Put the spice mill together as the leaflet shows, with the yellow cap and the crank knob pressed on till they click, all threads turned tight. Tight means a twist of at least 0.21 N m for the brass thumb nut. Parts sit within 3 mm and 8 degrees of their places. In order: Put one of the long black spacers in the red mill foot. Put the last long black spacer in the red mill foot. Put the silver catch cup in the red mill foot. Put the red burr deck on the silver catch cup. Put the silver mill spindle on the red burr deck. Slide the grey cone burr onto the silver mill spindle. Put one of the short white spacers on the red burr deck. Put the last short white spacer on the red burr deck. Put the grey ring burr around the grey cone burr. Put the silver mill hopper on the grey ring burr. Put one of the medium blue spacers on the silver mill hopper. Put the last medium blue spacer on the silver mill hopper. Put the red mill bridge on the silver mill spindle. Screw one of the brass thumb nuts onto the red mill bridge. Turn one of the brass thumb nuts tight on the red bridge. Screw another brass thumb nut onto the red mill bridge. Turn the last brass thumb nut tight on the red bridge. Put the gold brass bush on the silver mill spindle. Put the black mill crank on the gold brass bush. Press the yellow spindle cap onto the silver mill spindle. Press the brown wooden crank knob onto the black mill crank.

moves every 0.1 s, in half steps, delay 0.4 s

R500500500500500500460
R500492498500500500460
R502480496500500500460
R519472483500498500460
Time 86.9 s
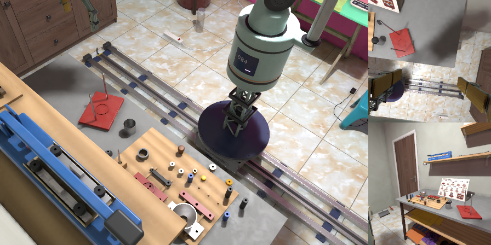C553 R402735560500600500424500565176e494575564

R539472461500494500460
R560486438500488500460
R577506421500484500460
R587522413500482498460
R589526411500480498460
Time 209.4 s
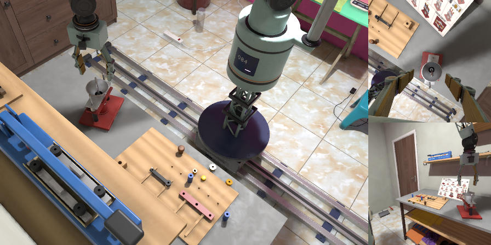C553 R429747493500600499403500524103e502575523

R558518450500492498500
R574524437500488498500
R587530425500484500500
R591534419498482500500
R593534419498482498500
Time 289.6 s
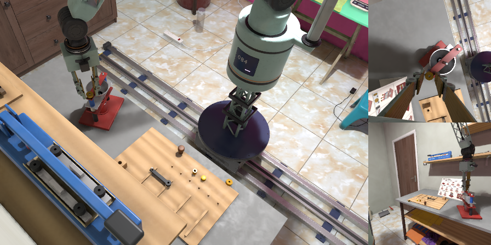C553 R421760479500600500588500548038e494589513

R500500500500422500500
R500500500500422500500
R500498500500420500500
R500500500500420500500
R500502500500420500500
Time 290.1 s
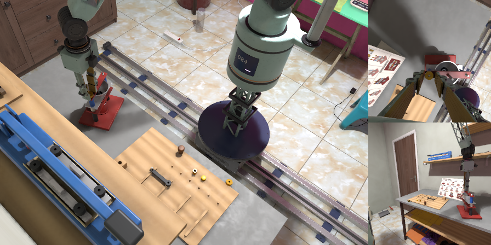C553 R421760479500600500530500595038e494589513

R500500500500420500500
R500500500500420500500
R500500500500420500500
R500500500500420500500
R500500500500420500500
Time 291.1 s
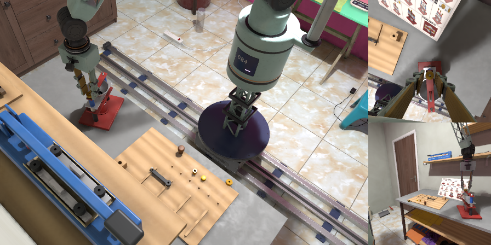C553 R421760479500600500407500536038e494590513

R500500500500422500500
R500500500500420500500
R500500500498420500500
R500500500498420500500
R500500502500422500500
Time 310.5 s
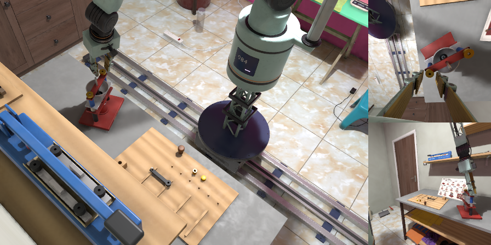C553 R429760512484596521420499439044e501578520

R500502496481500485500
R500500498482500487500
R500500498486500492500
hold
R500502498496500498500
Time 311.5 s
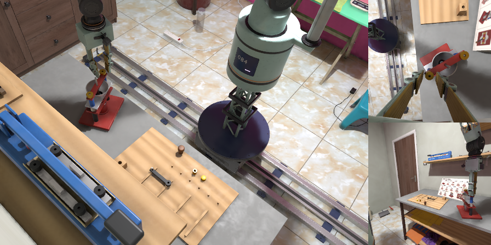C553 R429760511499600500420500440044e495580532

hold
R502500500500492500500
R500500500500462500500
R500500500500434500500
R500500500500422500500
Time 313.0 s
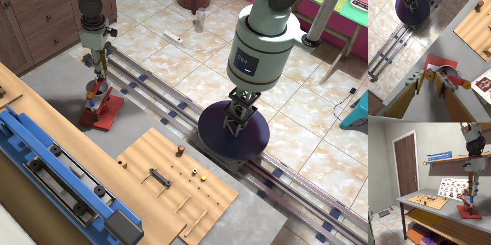C553 R429760511500600500487500401038e495580532

R500502500500532500500
R500502500498564500500
R500502500498580500500
R500502500500582500500
R500502500500582500500
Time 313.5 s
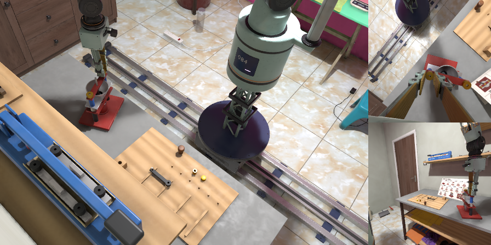C553 R429760511500600500486500401027e495580532

R500502500498582500500
R500502500498582500500
R500502498500582500500
R500502498500582500500
R498502498498582500500
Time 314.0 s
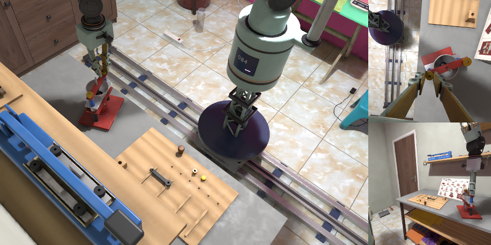C553 R429760512500600500426500433027e495580532

R498500500498582500500
R498500498500582498500
R498500498500580498500
R498500498498580500500
R498500500498582502500
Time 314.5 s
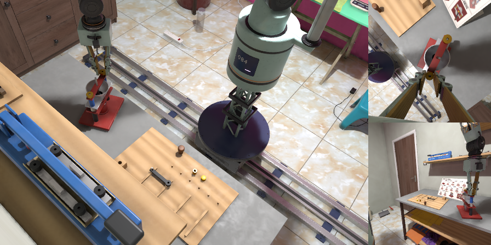C553 R429760512499600499401499511027e495579532

R498500500498584500500
R498500500500582500500
R498500500500582500500
R498500500498582500500
R496500500498582500500
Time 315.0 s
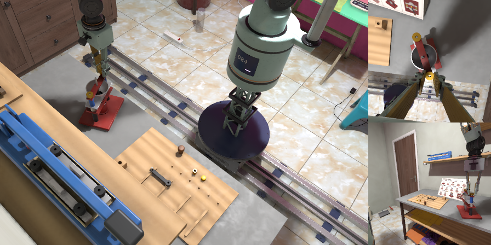C553 R430760512500600500430500571027e495580532

R496500500500580500500
R496500500500580500500
R498500500500582500500
R498500500500582500500
R498500502500582500500
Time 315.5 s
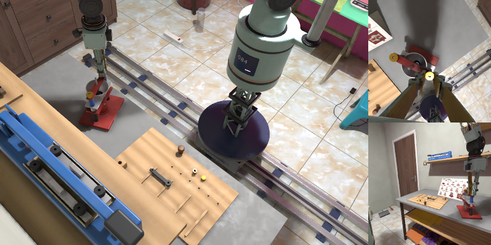C553 R430761511500600500500500600027e495580532

R498500502500582500500
R498500502500582500500
R498500502500580500500
R498500502500582500500
R498500502500582500500
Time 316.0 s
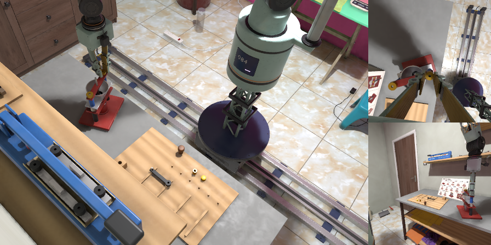C553 R430761511500600500575500566027e495580532

R498500502500582500500
R498500502500580500500
R498500502500580500500
R500500502500582500500
R500500502498582500500
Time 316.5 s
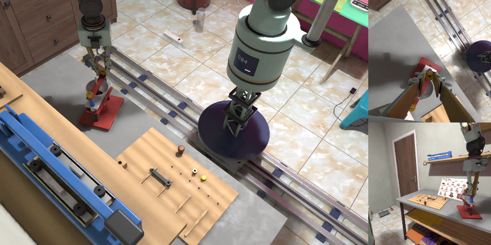C553 R429761511500600500600500503027e495580532

R500500502498582500500
R500500502500564498511
R500500502500530498500
hold
hold
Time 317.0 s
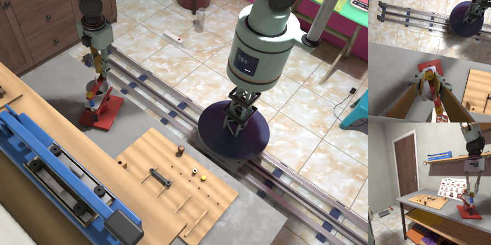C553 R429761511499600499574500433027e495580532

R500500498500482500500
R500500500500450500500
R500500500500426500500
R500500500500420502500
R500500500500420502500
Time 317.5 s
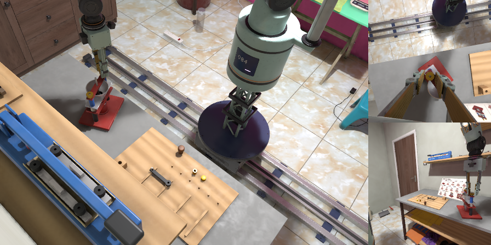C553 R429761512500600499552499415038e495580532

R500498500500420500500
R498500500502420500500
R500500500502420500500
R502500500500420500500
R500500500500420500500
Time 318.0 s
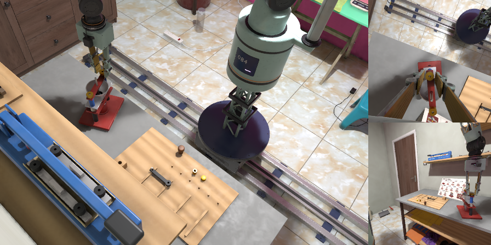C553 R429761511499600499592500461038e495580532

R500500500500420500500
R500500500500420500500
R500500500500420500500
R500500500500420500500
R500500500500420500500
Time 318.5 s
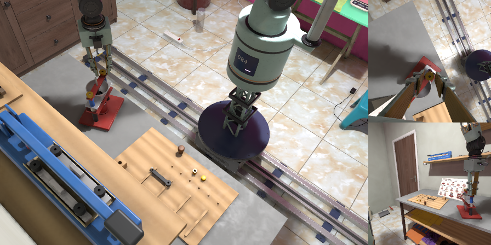C553 R429761512500600500594500535038e495580532

R500500500500420500500
R500500500500420500500
R500500500500420500500
R500500500500422502500
R500500500500422502500
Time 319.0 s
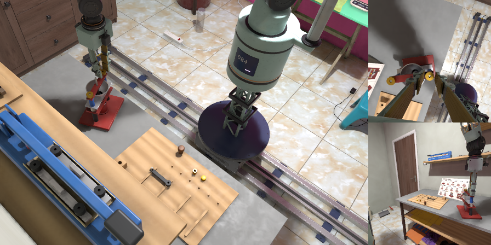C553 R429760511500600500544500590038e495580532

R500500500500420500500
R500500500500420500500
R500500500500420500500
R500500500500420500500
R498500500500420500500
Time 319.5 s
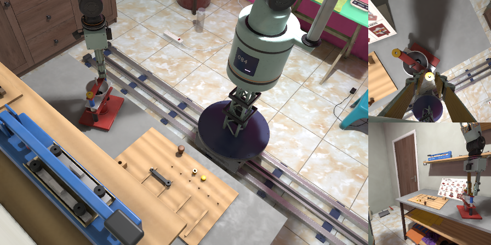C553 R429761511499600500471500596038e495580532

R500502500500420500500
R500500500500420500500
R500500500500420502500
R500500500500420502500
R502500500500420500500
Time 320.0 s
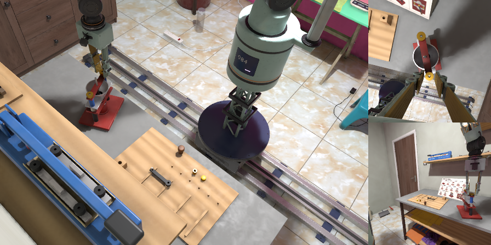C553 R429761511500600499413500550038e495580532

R500500500500422500500
R500500500500420500500
R500500500500420500500
R500500500500420502500
R500500500500420502500
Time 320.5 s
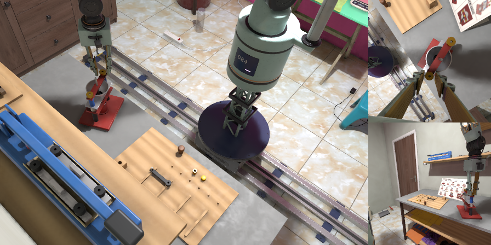C553 R429761511500600499403500476038e495580532

R500498500500420500500
R500500500500428500479
R500502502500458500500
R502502502500486500500
hold
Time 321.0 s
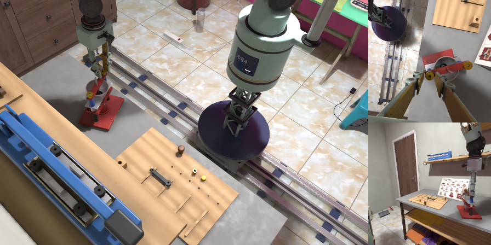C553 R429761511499600499445499416038e495580532

hold
hold
hold
R502502500500534500500
R502502500500568500500
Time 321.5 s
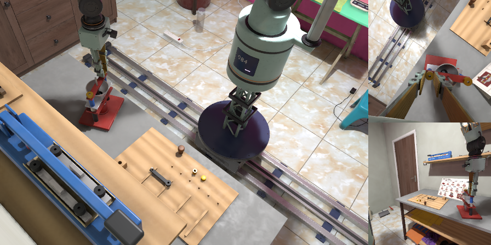C553 R429761511500600499477499403027e495580532

R502502500500582500500
R502502500500582498500
R502502500500582498500
R502502500500582500500
R502502500500582500500
R500502500498582498500
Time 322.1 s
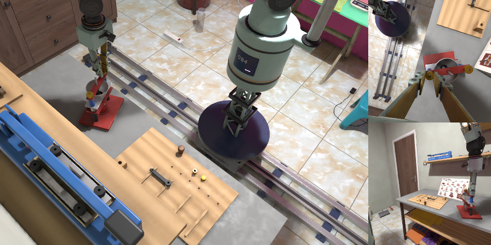C553 R429761512499600499441499419027e495579532

R500502500498582498500
R500502500500582498500
R500502500500582500500
R500502500500580500500
R500500500500580498500
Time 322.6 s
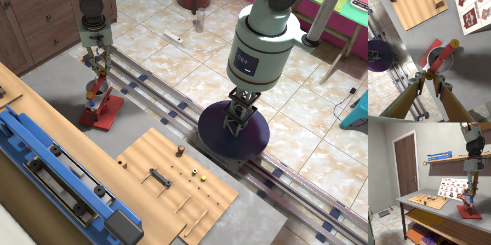C553 R429761512499600499402499482027e495580532

R500500500500580498500
R500500500498580500500
R500500500498582500500
R500500500500582500500
R500500500500580498500
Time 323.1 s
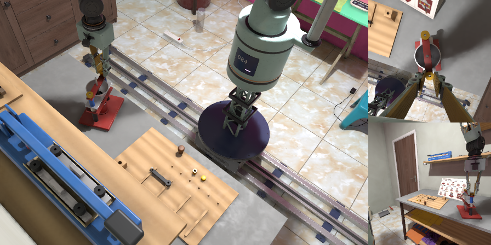C553 R429761512500600500416500555027e495580532

R500500500498580500500
R500500502500580500500
R500500502500580500500
R498500502500580498500
R500500502500580500500
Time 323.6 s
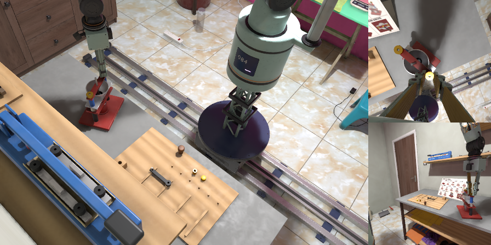C553 R430761511500600499477500597027e495580532

R500500502500580500500
R500500502500582500500
R500500502500582500500
R500500502500580500500
R500500502498580498500
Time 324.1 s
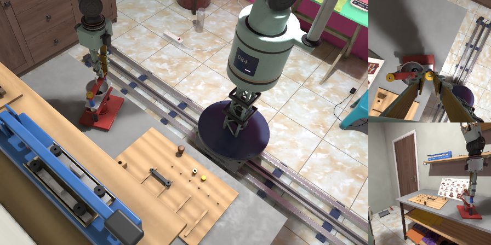C553 R430761511499600500556501583027e495580532

R500500502500580500500
R500500504500580500500
R500500502502580500500
R500500504500580500500
R502500502500580500500
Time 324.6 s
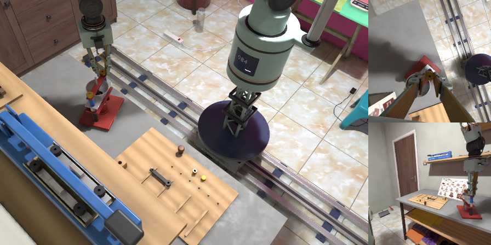C553 R429761511500600499596500528027e495580532

R500500502500582498500
R502500502500580498500
R502500502500580500511
R502500502500560500500
R500500502500528498500
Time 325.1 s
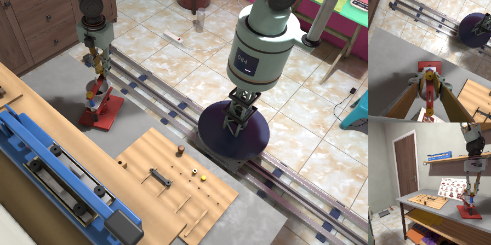C553 R429761511499600499589500454027e495580532

hold
R500500500500498500500
R502500500500478500500
R500500500500446500500
R500500500500424500500
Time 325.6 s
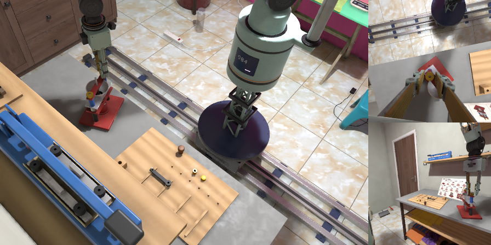C553 R429761512500600500549500413038e495580532

R500500500500418500500
R500500500500420502500
R500500500500420502500
R500500500500420500500
R500500500500420500500
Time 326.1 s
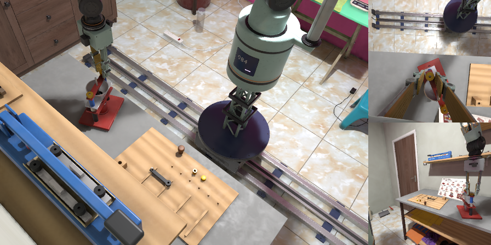C553 R429761512500600500575500434038e495580532

R500500500500420500500
R500498500500420500500
R500500500500420500500
R500500500500420500500
R500500500500420500500
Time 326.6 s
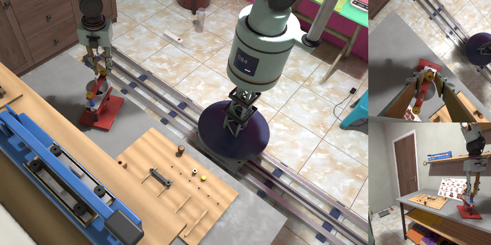C553 R429761512500600500600500504038e495580532

R500500500500420500500
R500500500500422500500
R500500500500422500500
R500500500500420502500
R500500500500420502500
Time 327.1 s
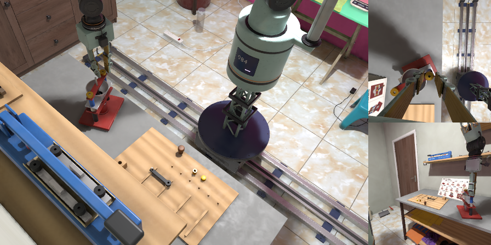C553 R429761512500600499570501572038e495580532

R500500500500420500500
R500500500500420500500
R500502500500420500500
R500500500500420500500
R500500500500420502500
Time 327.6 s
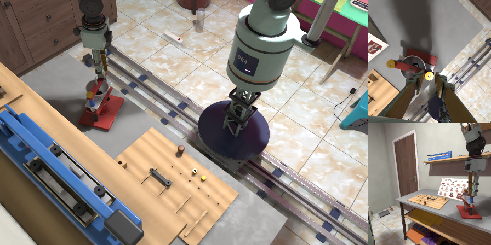C553 R430761512499600499494501600038e495580532

R500500500500420502500
R500498500502420500500
R498500500502420500500
R500502500500420500500
R502500500500420500500
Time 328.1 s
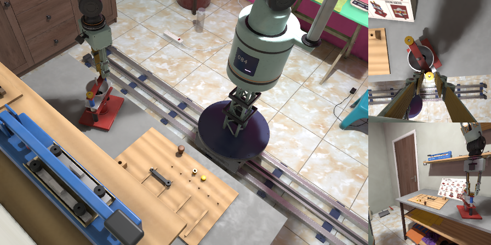C553 R429761512500600499433501574038e495580532

R500500500500420500500
R500500500500420500500
R500500500500422502500
R500500500500420502500
R500500500500420500500
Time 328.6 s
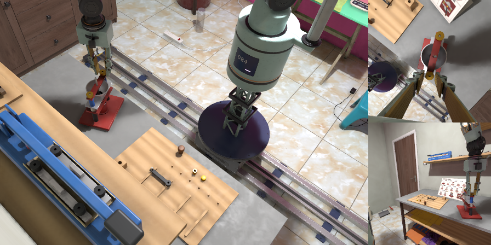C553 R429761512500600500400500508038e495580532

R500500500500420500500
R500500500500420500500
R500500500500420500500
R500500500500430500500
R500500500500462500500
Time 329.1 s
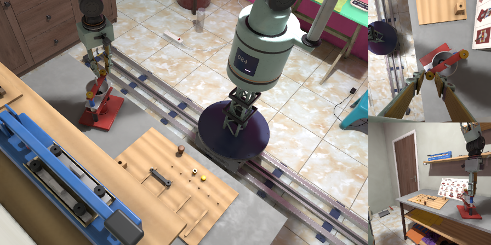C553 R429761512500600500422499437038e495580532

R500498500500488500500
R500500500
R500502500500502500479
hold
hold
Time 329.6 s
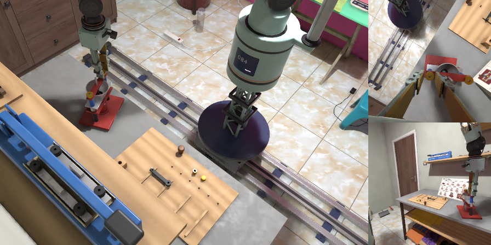C553 R430761512500600500474500404038e495580532

hold
hold
hold
hold
hold
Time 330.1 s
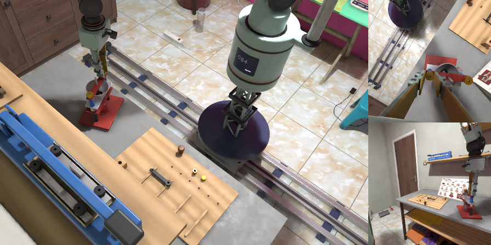C553 R429761511500600499474499403028e495580532

R502502502500534500500
R502502502500566500500
R502502502500580500500
R500500500500582498500
R502500500500582498500
R500500500500580498500
R502500500500580500500
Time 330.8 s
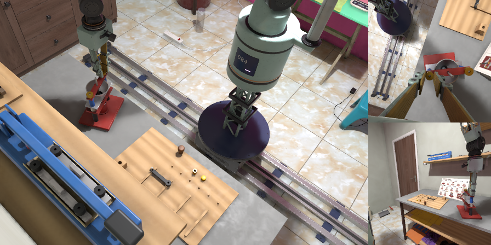C553 R429761511499600499446499416028e495580532

R500500500500580500500
R500500500500580500500
R500500500500580500500
R500500500500580500500
R500500500500580500500
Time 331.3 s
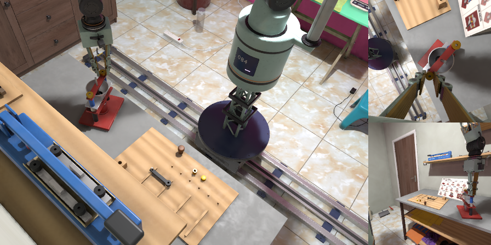C553 R429761512500600499403499477027e495580532

R500500500500580498500
R500500500498580498500
R500500500498580500500
R500500500498578500500
R500500500500580498500
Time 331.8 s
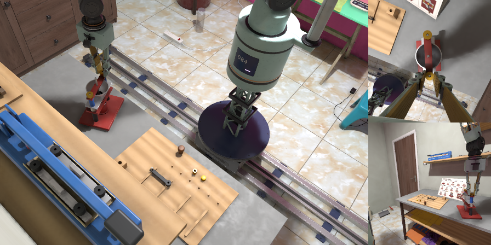C553 R429761511499600500413500550027e495580532

R500500500500580498500
R500500502498580500500
R500500502498580500500
R500500502500580500500
R500500500500580498500
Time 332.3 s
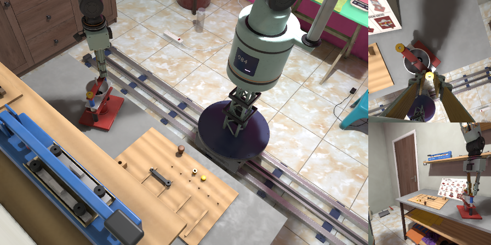C553 R429761511500600500471500596027e495580532

R500500502500580498500
R500500502500580498500
R500500502500580500500
R500500502500578500500
R500500502500578500500
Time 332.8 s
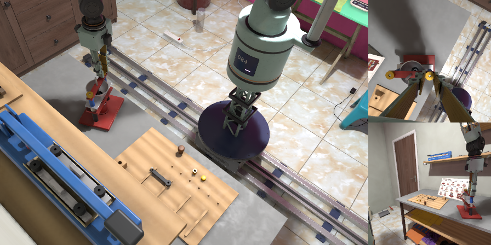C553 R429761511500600500544501590027e495580532

R500500502500580500500
R500500502500580500500
R500500502500580500500
R500500502500580500500
R500500502500580500500
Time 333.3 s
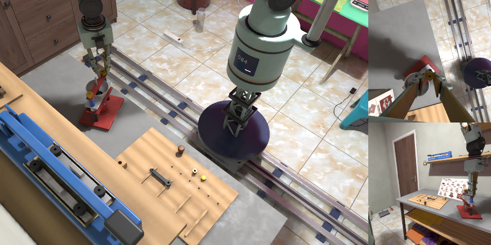C553 R429761511500600499594500535027e495580532

R500500502500578500500
R500500502500580500500
R500498502500580500500
R502498502498578498511
R502498502498558498500
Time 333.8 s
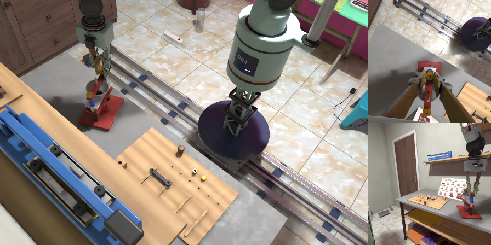C553 R429761511499600500592500462027e495580532

R502498502500528500500
hold
hold
R498502500500478500500
R500500500500446500500
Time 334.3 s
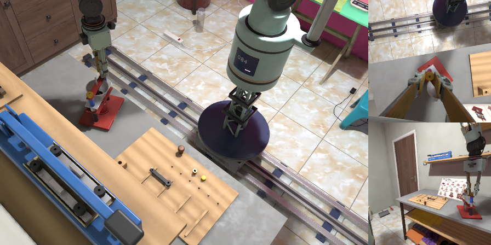C553 R429761512500600499551499414035e495580532

R500500500500424500500
R500500500500418500500
R500500500500420500500
R500500500500420500500
R500500500500420500500
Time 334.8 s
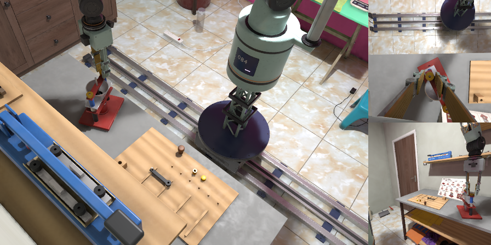C553 R430761512500600499576500435038e495580532

R500502500500420500500
R500500500500420502500
R500500500500420502500
R500500500500420500500
R500500500500420500500
